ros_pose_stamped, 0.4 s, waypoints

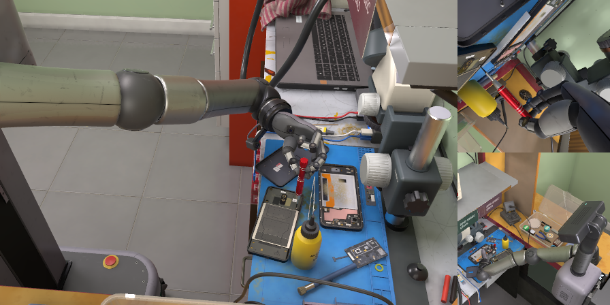R 567 -17 116, -5 -100 -1, 100 -5 1, 6, tips 13 30 104, 21 48 106, 5 48 106, -9 36 46. Camera 487 -531 654, -6 71 -70, 100 9 0
pose: {position: {x: 0.5668, y: -0.0165, z: 0.1162}, orientation: {x: 0.516, y: 0.488, z: -0.508, w: 0.487}}
gripper: {position: 0.0055}
thumb: {thumb_x: 0.0131, thumb_y: 0.0300, thumb_z: 0.1045}
index: {index_x: 0.0209, index_y: 0.0482, index_z: 0.1056}
middle: {middle_x: 0.0054, middle_y: 0.0481, middle_z: 0.1059}
ring: {ring_x: -0.0086, ring_y: 0.0364, ring_z: 0.0465}

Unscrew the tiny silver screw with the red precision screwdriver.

pose: {position: {x: 0.5665, y: -0.0160, z: 0.1121}, orientation: {x: 0.490, y: 0.516, z: -0.480, w: 0.513}}
gripper: {position: 0.0000}
thumb: {thumb_x: 0.0146, thumb_y: 0.0469, thumb_z: 0.0984}
index: {index_x: 0.0194, index_y: 0.0415, index_z: 0.1033}
middle: {middle_x: 0.0044, middle_y: 0.0398, middle_z: 0.1022}
ring: {ring_x: -0.0086, ring_y: 0.0364, ring_z: 0.0464}
